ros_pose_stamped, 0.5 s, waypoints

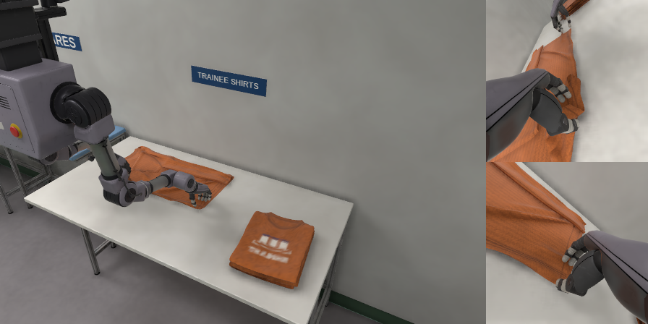R 491 -269 835, 3 0 -100, 100 0 3, 37, tips 15 21 124, 23 72 126, 5 73 125, -13 73 121, -34 74 109. L 453 197 844, -1 0 -100, -38 92 0, 46, tips 15 -16 124, 23 -77 126, 5 -77 125, -14 -78 122, -35 -78 109. Base. Camera -598 -1054 1900, 76 38 -53, 46 -89 2
right_pose: {position: {x: 0.4911, y: -0.2690, z: 0.8348}, orientation: {x: 0.707, y: 0.707, z: 0.009, w: 0.012}}
right_gripper: {position: 0.0367}
right_thumb: {thumb_x: 0.0146, thumb_y: 0.0210, thumb_z: 0.1244}
right_index: {index_x: 0.0228, index_y: 0.0724, index_z: 0.1257}
right_middle: {middle_x: 0.0050, middle_y: 0.0731, middle_z: 0.1252}
right_ring: {ring_x: -0.0131, ring_y: 0.0726, ring_z: 0.1214}
right_little: {little_x: -0.0337, little_y: 0.0738, little_z: 0.1091}
left_pose: {position: {x: 0.4527, y: 0.1969, z: 0.8435}, orientation: {x: 0.194, y: -0.981, z: -0.002, w: 0.003}}
left_gripper: {position: 0.0457}
left_thumb: {thumb_x: 0.0148, thumb_y: -0.0165, thumb_z: 0.1243}
left_index: {index_x: 0.0232, index_y: -0.0770, index_z: 0.1256}
left_middle: {middle_x: 0.0050, middle_y: -0.0773, middle_z: 0.1254}
left_ring: {ring_x: -0.0135, ring_y: -0.0777, ring_z: 0.1219}
left_little: {little_x: -0.0346, little_y: -0.0781, little_z: 0.1091}
base: {forward: 0.0000, left: 0.0000, turn_left: 0.000}

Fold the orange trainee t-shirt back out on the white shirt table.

right_gripper: {position: 0.0363}
right_thumb: {thumb_x: 0.0147, thumb_y: 0.0210, thumb_z: 0.1244}
right_index: {index_x: 0.0225, index_y: 0.0724, index_z: 0.1257}
right_middle: {middle_x: 0.0050, middle_y: 0.0731, middle_z: 0.1251}
right_ring: {ring_x: -0.0127, ring_y: 0.0727, ring_z: 0.1214}
right_little: {little_x: -0.0337, little_y: 0.0731, little_z: 0.1091}
left_pose: {position: {x: 0.4529, y: 0.1969, z: 0.8219}, orientation: {x: 0.194, y: -0.981, z: -0.002, w: 0.002}}
left_gripper: {position: 0.0454}
left_thumb: {thumb_x: 0.0155, thumb_y: -0.0167, thumb_z: 0.1243}
left_index: {index_x: 0.0229, index_y: -0.0772, index_z: 0.1255}
left_middle: {middle_x: 0.0050, middle_y: -0.0774, middle_z: 0.1253}
left_ring: {ring_x: -0.0133, ring_y: -0.0779, ring_z: 0.1219}
left_little: {little_x: -0.0350, little_y: -0.0782, little_z: 0.1091}
base: {forward: 0.0001, left: 0.0000, turn_left: 0.000}
